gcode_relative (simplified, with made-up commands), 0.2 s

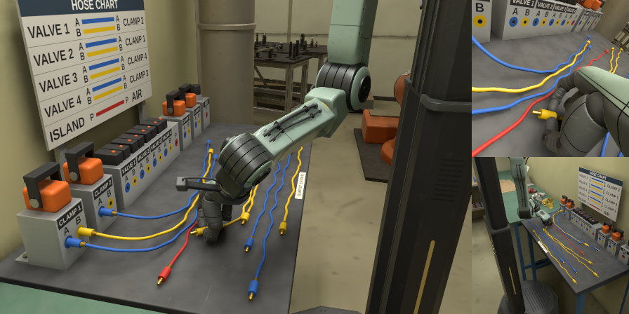R 352 228 0, 16 6 -99, 36 -93 0, 0, tips 22 47 127, 29 73 129, 8 54 76, -14 52 68. Base. Camera 154 866 462, 19 -90 -39, -98 -21 0

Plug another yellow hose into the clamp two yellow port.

M100 (thumb) -1.7 -14.3 9.4
M100 (index) 0.5 13.7 8.6
